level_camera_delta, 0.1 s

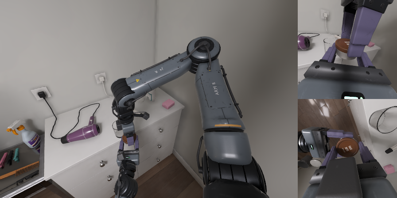R -98 513 365, 0 100 0, -32 0 95, 70. L -98 541 367, -6 -1 100, 100 0 6, 62. Head -74 37. Camera 1508, 0 61 79, 100 0 0

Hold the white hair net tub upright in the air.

R500485500500500500491 L499504500499500500490 E501500
